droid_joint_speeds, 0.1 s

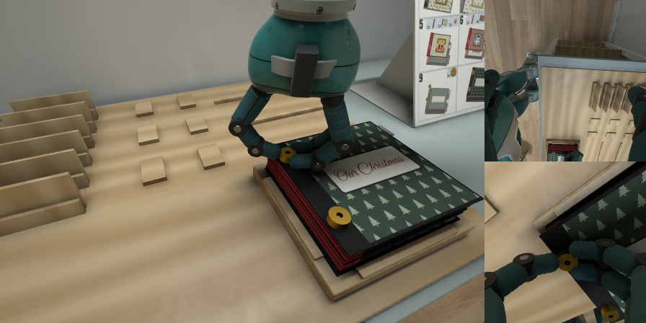R joints 76 58 -77 123 78 -80 -157, 354 -153 65, 0 0 -100, -53 -85 0, 9, tips 0 -14 129, 12 12 130, -12 12 130. L joints 111 106 -73 126 -59 102 47, 289 343 354, 1 0 -100, 100 0 1, 126, tips 0 75 145, 12 -74 147, -12 -74 147. Torso joints 483. Base. Head -22 42. Camera 186 -31 244, 69 -28 -67, -37 -93 0

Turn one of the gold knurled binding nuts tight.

[-0.13, -0.03, 0.17, 0.00, -0.03, -0.13, 1.93, 1.00, 0.000, 0.000, 0.000, 0.000, -0.010, 0.007, 0.000, 0.000, 0.000, 0.00, 0.00, 0.00, 0.00, 0.00, 0.00, 0.00, 0.00, 0.000, 0.000, 0.000, 0.000, 0.000, 0.000, 0.000, 0.000, 0.000, 0.000, 0.000, 0.000, 0.00, 0.00, 0.00]
